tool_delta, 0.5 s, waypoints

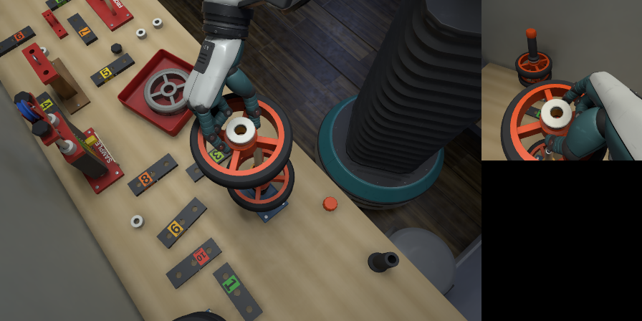R -37 440 214, 33 86 -39, -76 -1 -65, 27, tips 16 18 124, 16 74 126, 6 45 63, -10 43 56, -22 42 51. Base. Camera 1626, -7 93 36, 100 8 0

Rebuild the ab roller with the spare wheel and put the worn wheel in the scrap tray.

R496472507498501504485t503529492i503471492m500500500r500499500l500500500 B500500500
